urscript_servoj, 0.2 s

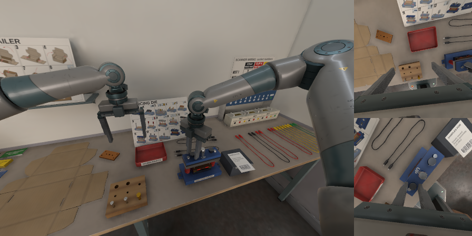R joints 126 36 -126 120 -70 66 129, 512 -188 951, 0 0 -100, -86 -52 0, 35. L joints 107 26 -88 97 106 -97 73, 586 89 1047, 0 0 -100, 0 -100 0, 128. Torso joints 625. Base. Camera 144 -22 1375, 84 -20 -50, -24 -97 0
servoj([2.2053, 0.6315, -2.2043, 2.0949, -1.2198, 1.1484, 2.2549]) # right
rq_move(184) # right
servoj([1.8666, 0.4534, -1.5404, 1.6995, 1.8545, -1.6937, 1.2691]) # left
rq_move(0) # left
set_torso([0.625])
set_base([0.000, 0.000, 0.0000])

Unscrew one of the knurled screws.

servoj([2.2326, 0.6160, -2.2426, 2.0936, -1.1997, 1.1185, 2.5818]) # right
set_base([0.000, 0.000, 0.0004])
